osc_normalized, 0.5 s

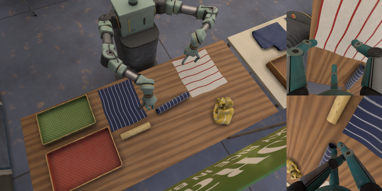R 709 -171 124, 33 0 -94, -94 0 -33, 29, tips 0 34 130, 12 12 155, -15 8 156. L 463 264 119, 0 0 -100, 65 76 0, 99, tips 0 58 147, 50 -29 147, -50 -29 147. Base. Camera 991 -363 1203, -34 16 -93, 41 91 1

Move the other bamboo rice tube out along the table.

[-0.026, -0.140, -0.014, 0.014, 0.088, -0.001, 0.59, 0.000, 0.000, 0.000, 0.000, 0.000, 0.000, 0.000, 0.000, 0.000, 0.000, -0.002, 0.001, 0.000, 0.000, 0.000, -0.41, 0.000, 0.000, 0.000, 0.000, 0.000, 0.000, 0.000, 0.000, 0.000, 0.000, 0.000, 0.000]
